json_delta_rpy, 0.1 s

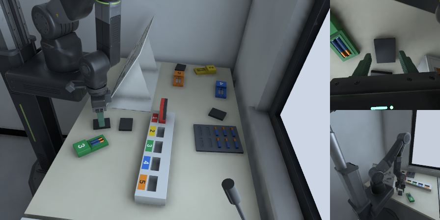R 257 -153 39, 0 0 -100, -42 91 0, 61. Base. Camera 593 -806 675, -11 76 -64, 98 19 5

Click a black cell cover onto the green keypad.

{"arm": {"position": {"x": -0.1, "y": 0.0, "z": -0.6}}}
